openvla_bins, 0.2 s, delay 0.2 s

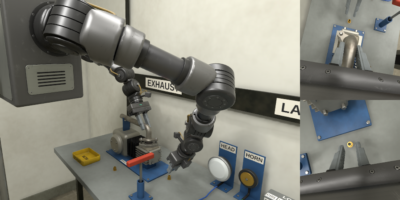R 100 303 947, -31 73 61, 81 -13 57, 26. L -21 129 1042, 35 91 -24, -77 13 -63, 27. Camera 561, 1 -98 -22

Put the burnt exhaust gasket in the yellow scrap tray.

126 106 128 130 157 133 91 129 115 127 128 128 128 0
